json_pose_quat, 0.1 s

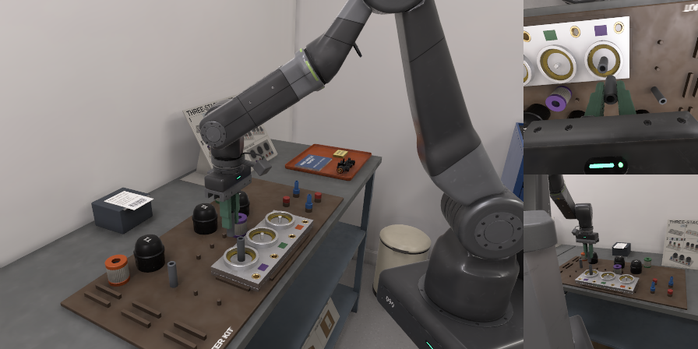R 465 -267 138, 0 1 -100, 73 69 1, 17. Base. Camera 615 435 543, -28 -88 -38, -95 30 0
{"arm": {"position": [0.465, -0.267, 0.138], "rotation": [0.000, -0.395, -0.919, -0.003], "gripper": 0.017}, "base": [0.000, 0.000, 0.000]}

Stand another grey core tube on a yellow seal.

{"arm": {"position": [0.419, -0.300, 0.137], "rotation": [0.001, -0.395, -0.919, -0.001], "gripper": 0.010}}
